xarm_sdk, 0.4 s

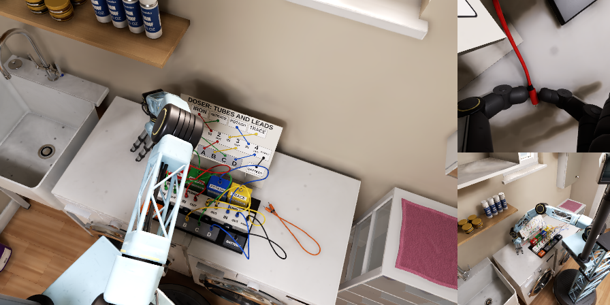R 619 528 6, -12 -11 -99, -94 33 8, 15, tips 0 -20 158, 30 125 157, 0 18 160, -30 125 157. Base. Camera 169 -161 1401, 39 28 -88, 64 -76 5
arm.set_servo_cartesian([619.0, 528.2, 6.2, 175.2, -8.1, -108.4])
arm.set_gripper_position(82)
arm.move_thumb(0.0, -20.2, 157.9)
arm.move_index(30.3, 124.9, 156.9)
arm.move_middle(0.0, 17.8, 160.1)
arm.move_ring(-30.3, 124.9, 156.9)
base.move(0.0, 0.0, 0.0)

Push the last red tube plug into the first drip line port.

arm.set_servo_cartesian([618.8, 528.6, 4.4, 175.3, -8.0, -108.3])
arm.set_gripper_position(84)
arm.move_thumb(0.0, -20.1, 158.5)
arm.move_index(30.3, 124.9, 157.0)
arm.move_middle(0.0, 17.7, 160.1)
arm.move_ring(-30.3, 124.3, 156.7)
